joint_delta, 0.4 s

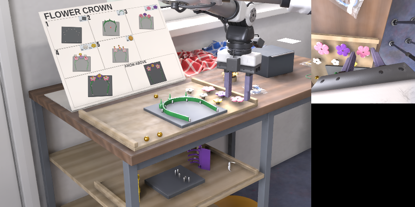R joints -37 98 108 124 94 71 -2, 606 -144 35, 0 1 -100, -100 -10 0, 46. Torso joints 621. Camera 6 875 469, 62 -70 -36, -76 -65 -4

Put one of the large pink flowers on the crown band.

R502495507498508497498488
